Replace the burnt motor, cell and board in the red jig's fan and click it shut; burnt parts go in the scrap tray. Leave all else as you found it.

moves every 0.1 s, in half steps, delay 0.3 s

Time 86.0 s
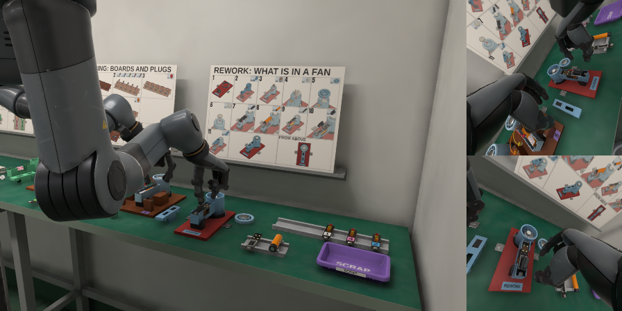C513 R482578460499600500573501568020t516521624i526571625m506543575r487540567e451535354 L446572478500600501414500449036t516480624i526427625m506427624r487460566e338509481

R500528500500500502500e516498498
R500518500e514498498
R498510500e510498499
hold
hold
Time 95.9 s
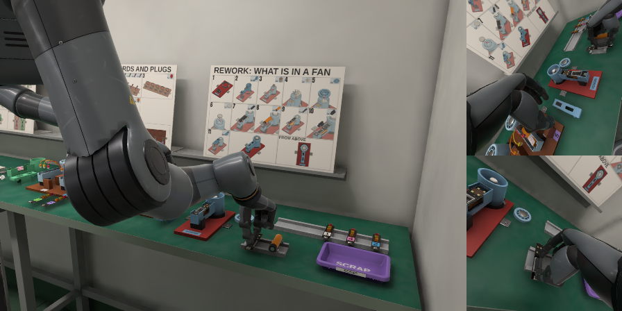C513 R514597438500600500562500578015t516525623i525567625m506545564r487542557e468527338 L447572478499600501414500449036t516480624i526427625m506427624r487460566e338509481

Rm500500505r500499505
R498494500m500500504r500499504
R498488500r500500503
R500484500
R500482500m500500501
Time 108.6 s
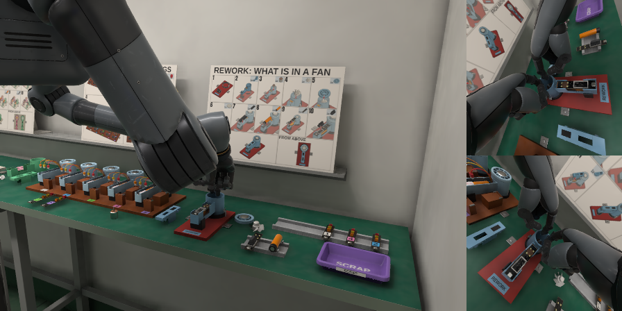C513 R490584466497599486525514596000t535577594i530610621m506540565r487538560e480525360 L470583485486599497405486473000t535423594i530389620m506460565r487462559e365518498

R500516500 L500516500
R498508502 L502508498
R495502505 L503502496
R493500505 L505500495
R495500505i500501499 L505500495
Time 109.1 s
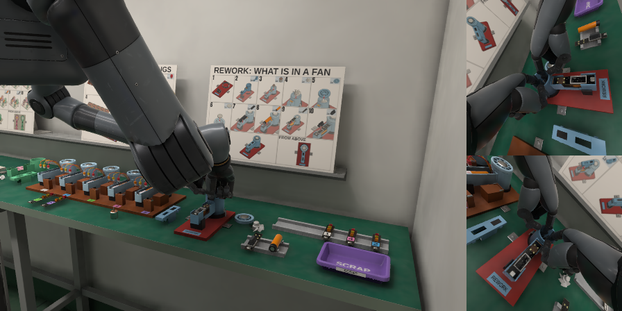C513 R490589466497599487524514596000t535577594i530610621m506540565r487538560e479526361 L470589485486599497405486473000t535423594i530389620m506460565r487462559e366520497

hold
R498500502i500502499 L503498496i500499500
R496496499 L503494496
R498488500 L503488496i500498500
R498478502i500503499 L502478498
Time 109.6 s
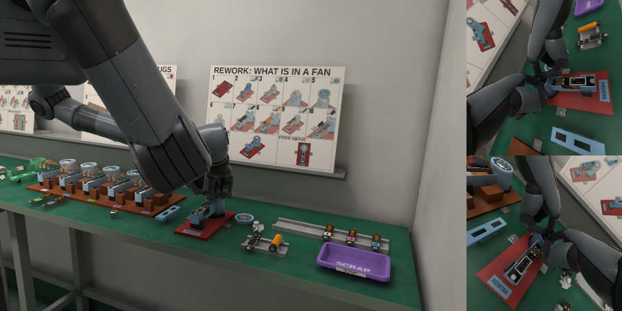C513 R489589467497599487525514596000t535577594i529608621m506540565r487538560e478526362 L470589484486599497405486472000t535423594i529391621m506460565r487462559e367520496

R498468502 L502468498i500497499
R498458502 L500458498
R498452502i500503498 L502452498
R498454502i500503498 L502454498
R498460502i500504498 L502462498i500496498
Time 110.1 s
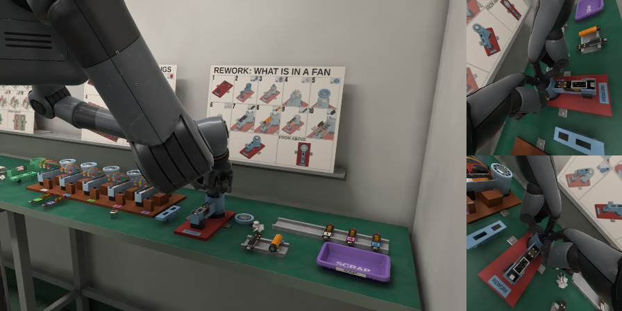C513 R489583467497599487525514596000t535577594i529609621m506540565r487538560e480526361 L470582484486599497405486472000t535423594i529392622m506460565r487462559e366519497

R498476502 L502476498
Li501495498
hold
Ri500503499 Li501495498
hold
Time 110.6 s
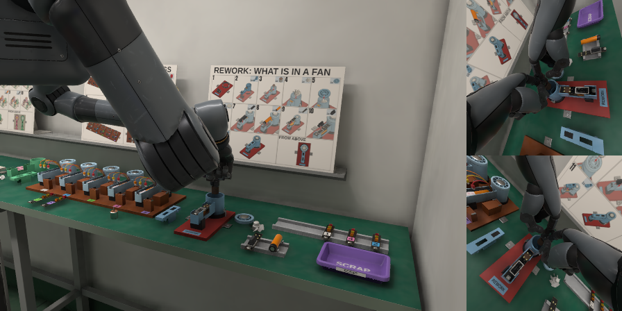C513 R489575467497599486525514596000t535577594i529609620m506540565r487538560e481525360 L470575485486599497405486472000t535423594i529391621m506460565r487462559e366518499

R500494500i500503500 L503494494
R505478495502500502500i500502500 L510476489500504500500
R512466483502504502500i500503499 L521464481500508500500
R531478462500510500500 L543476463500512498500i500496498
R550498442500514500500 L564496446500516498500e571520499
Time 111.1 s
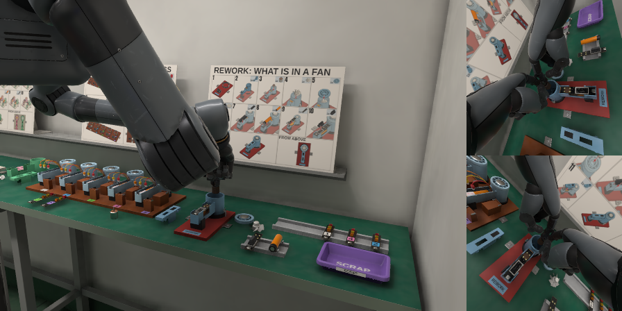C513 R490573466497599487526514596000t535577594i529610621m506540565r487538560e482524360 L471573484485599497405485473000t535423594i530390621m506460565r487462559e367518500

R562508432500516502500 L577508436500520500500
R564512426500518502500 L584512431498522500500
R564514426500518500500e500486437 L582512430498522498500
R564512428500518500500e500484441 L582512430498522498500
R564512428500518500500e497484447 L582512430498522498500
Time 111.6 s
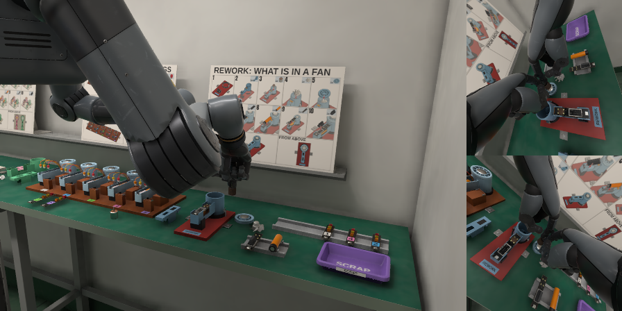C513 R503572451495599487539514591000t535577594i529609621m506540565r487538560e482523346 L487572471485599500402485486000t535423594i530390620m506460565r487462559e385523498

R564514428500518500500e495484451 L582512430498524498500
R564514430500518500500e494484455 L582512430498522498500
R564512432502518500500e495484461 L582510432498522498500
R564512430500520500500i501504498e497482463 L582512430498522498500
R564512432500518500500 L582512430498522498500
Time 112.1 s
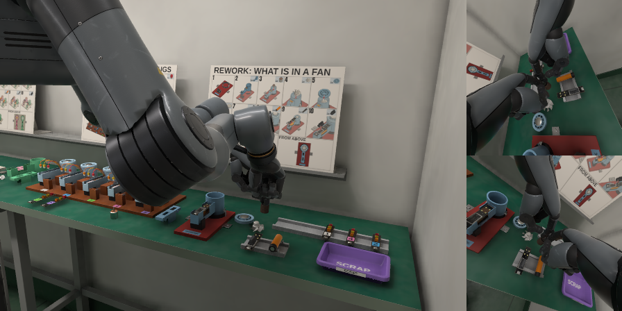C513 R521576431493599488555514582000t535577594i529609621m506540565r487538560e481519332 L509576454485599502401485505000t535423594i529390620m506460565r487462559e410525491

R565512434500518500500 L582512430500522498500
R565514434500518500500 L582512430498522498500
R561516438500516500500i501505498 L578514434498520498500
R554522445500514498500 L569520441498518498500
R535536464502510498500 L546536458499512496500i501495499e553462451
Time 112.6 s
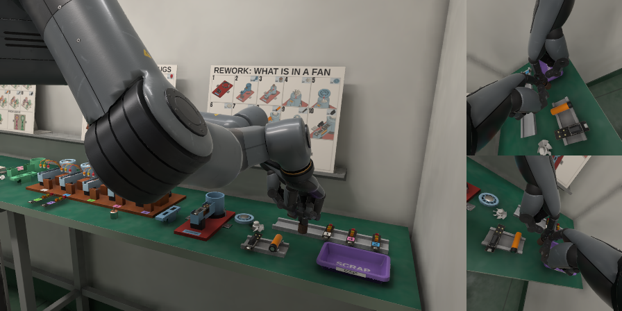C513 R539580412490599489570514570000t535577594i529609621m506540565r487538560e480514324 L531580437485599506404484524000t535423594i530390620m506460565r487462559e434518478

R516548486 L521546477499508496500e534470472
R504542501500500500500 L507542493e519482482
R499530506 L501530496i501495498e508492485
R497522506 L499520496i501496498e505496491
R500514502 L501512496i501496498e504496497
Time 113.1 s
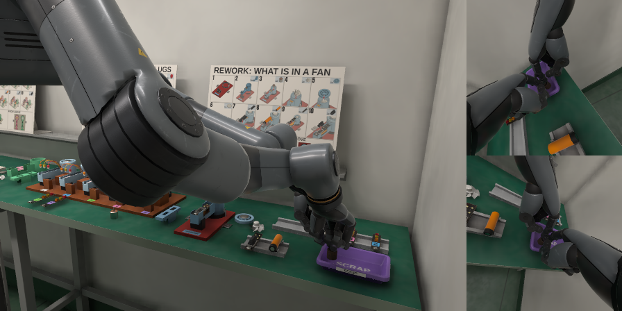C513 R547590402489599491576514564000t535577594i530611620m506540565r487538560e479515325 L542589429486599507407484532000t535423594i530389621m506460565r487462559e448509465

R501506494 L500504502e503498510
R501500490i500503499 L497500510e499498520
R501494492i500501500 L496496512i501496497e499496522
R500488498i500498501 L497490506i500501500e504494519
R500480500i500496501 L500482502i500504501e505490525
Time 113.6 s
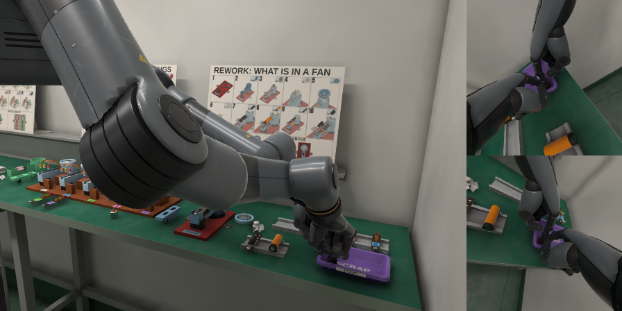C513 R547594401489599491575514564000t535577594i530614619m506540565r487538560e479516325 L542593429487599507407485533000t535423594i530386619m506460565r487462559e448508466

R500476498i500497501 L500476500i499505502e503490525
R500484498 L498484500
hold
L500500502
hold
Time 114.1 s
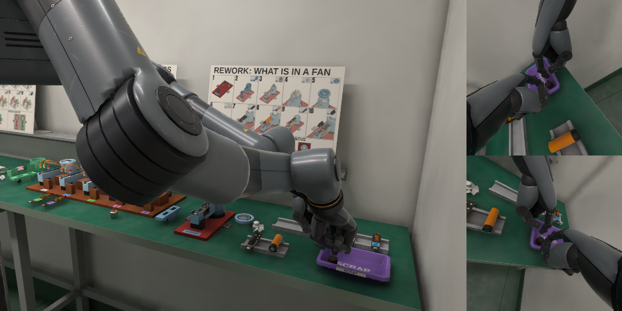C513 R547589401490599491575514565000t535577594i530611620m506540565r487538560e479514323 L542588430487599506407486533000t535423594i530390620m506460565r487462559e449506471

R498500502 L496498501500498500500
R487498506500494500500 L481498504500494500500
R472498510500490500500 L464498509500490500500
R459496517500484500500 L444498513500484500500
R446494523500480500500 L427496518500480500500
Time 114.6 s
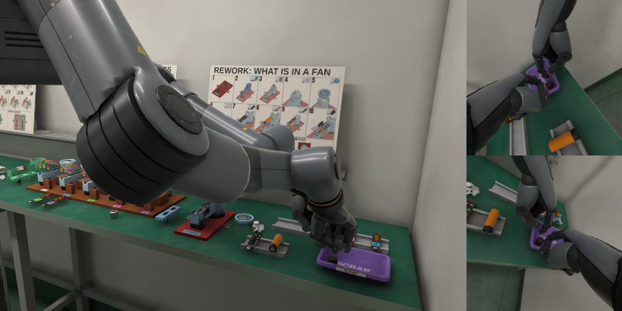C513 R546589402490599490574514566000t535577594i530610620m506540565r487538560e479514323 L540588430487599506406485531000t535423594i530390620m506460565r487462559e448507474

R435492530500476500500 L412494522498476500500
R425494534500472500500 L400494523498472502500
R422492538500468500500 L394494524500468502500e416530551
R420492540500468500500 L392494524502468502500e415524543
R420492542500468500500 L392494524500468502500e411522534
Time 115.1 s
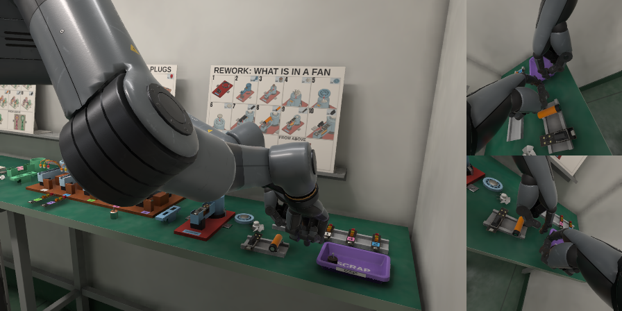C513 R531588408492599489560514579000t535577594i530610620m506540565r487538560e477514320 L520587435487599503402486512000t535423594i530390620m506460565r487462559e430516489

R417492543500468500500 L392494524500468502500e407520528
R417492545500468502500 L392494526502468502500e410516522
R417492547500468502500 L392496526502466502500e407510518
R417492547500466500500 L394496526500466502500e408504512
R415492549502466500500 L392494524500466502500e406500510
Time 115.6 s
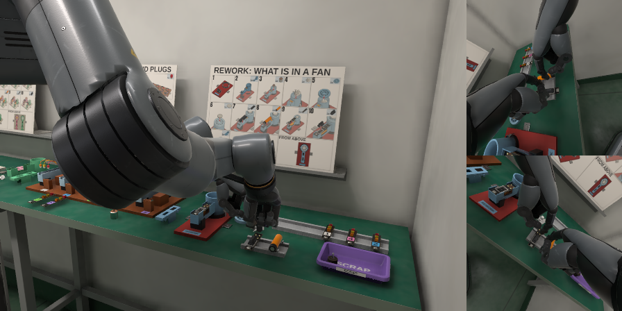C513 R509586420496599487533514593000t535577594i530610620m506540565r487538560e476515321 L491585441487599499403487482000t535423594i530390620m506460565r487462559e406522498

R412492551500466502500 L392494526502466502500e406494508
R412492553500466502500 L394494526502466502500e408488506
R412492557500466500500 L394496526500466502500e409480504
R409492558500466500500 L392496526500464502500e409474502
R407492558500464500500 L391494528502464502500e411466500
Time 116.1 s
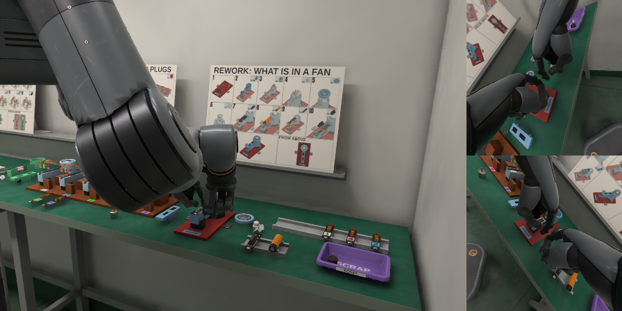C513 R486584433500599486502514599000t535577594i530610620m506540565r487538560e478519329 L462582448488599494413487452000t535423594i530390620m506460565r487462559e380521501

R407492558500464502500 L395494528502464500500e417460501
R409492560500466502500 L400494527500466500500
R409492560502466500500 L402496527500466502500
R411492561502466500500 L405494530502466502500
R409490560500468502500 L407494530502466502500e445442507
